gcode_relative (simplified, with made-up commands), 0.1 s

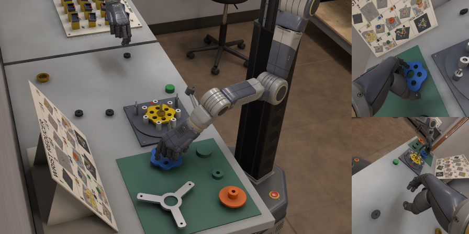R 380 -344 133, 0 0 -100, 26 97 0, 37, tips 15 21 124, 24 73 125, 6 73 125, -10 41 66, -22 39 59. L 571 185 29, -4 -17 -98, -98 21 0, 55, tips 15 1 125, 15 -95 125, 6 -43 74, -10 -41 65, -21 -39 60. Base. Camera 1349 1070 1125, -52 -58 -63, -77 64 4

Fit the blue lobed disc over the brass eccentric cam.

T1 G91 G1 X0.0 Y0.0 Z0.0 A0.0 B0.0 C0.0 S36.6
T2 G91 G1 X0.0 Y0.0 Z0.0 A0.0 B0.0 C0.0 S50.2
T2 M100 (thumb) 0.0 -3.5 0.0
T2 M100 (index) 0.0 6.9 0.1
